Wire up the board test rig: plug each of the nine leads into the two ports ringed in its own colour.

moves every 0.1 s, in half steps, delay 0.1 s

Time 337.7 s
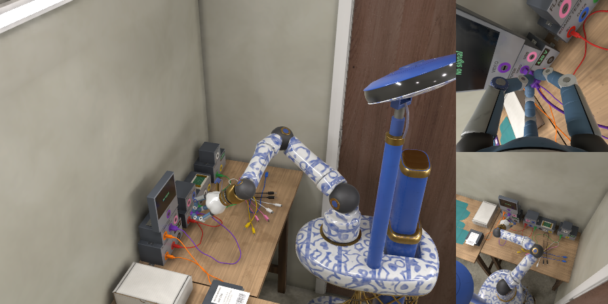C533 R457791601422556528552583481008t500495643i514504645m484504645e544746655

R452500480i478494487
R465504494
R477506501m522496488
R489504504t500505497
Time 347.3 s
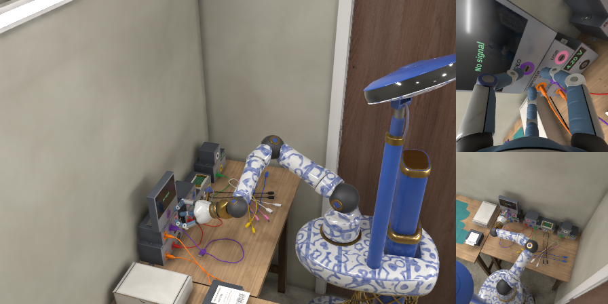C533 R443790597411533531529594483034t500475647i521512646m478513647e535751648

R501506497
hold
hold
R515490500504498499500i500499500m501499500
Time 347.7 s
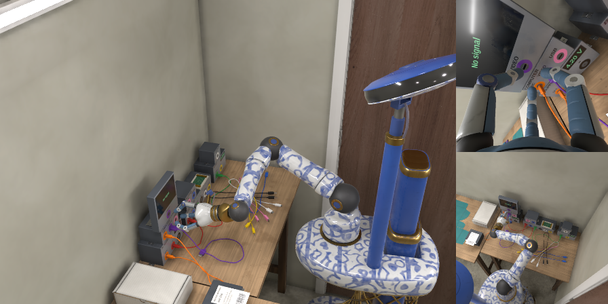C533 R444792596410531531527595483034t500475647i522513647m478513647e534752647

R530480501506492500500
R540480506515478500500
R542488514522466495500
R550500526528458489500
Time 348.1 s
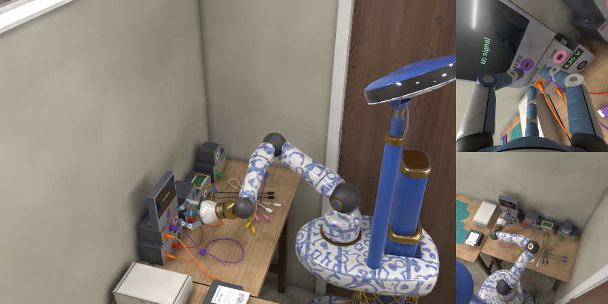C533 R449789596408530526528595490034t500475647i522512647m478512647e539749651

R556512537533456485500
R556522539532454481500
R551530536530452476500
R546536532526450471500
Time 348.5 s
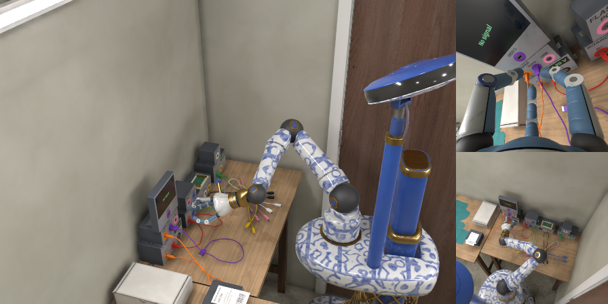C533 R459791602407536505536591521033t500475647i522512647m479512647e558740663

R537542524519450469500
R528548514511448467500
R519552507502448466500
R505554496494448468500
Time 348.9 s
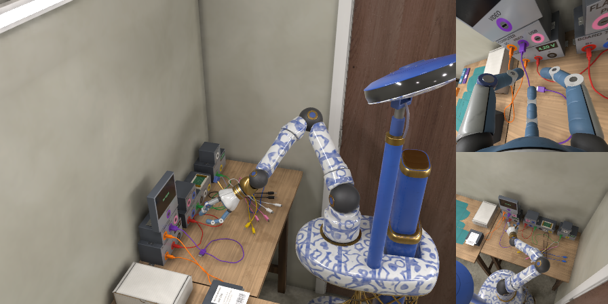C533 R468801606419556480542577548033t500475647i522512647m479512647e575729663

R492550488487450473500
R484550484482456476500
R485554480483464478500
R488556481486480481500
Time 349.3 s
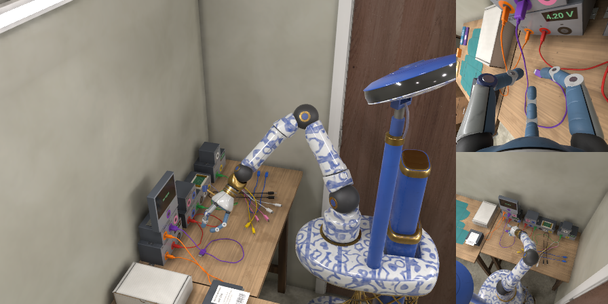C533 R468812604444567451538573556033t500475647i522512647m479512647e564718646

R490550482490492488500
R494536489494500494500
R496524495
R499512496
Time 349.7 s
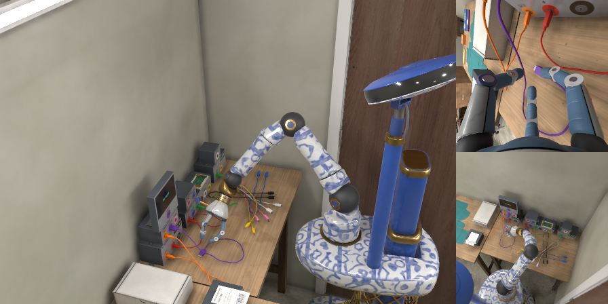C533 R467822600455567441540574554033t500475647i522512647m479512647e554726646

R499504498
hold
hold
R493512492500488500500t500501500i499500500m501500500
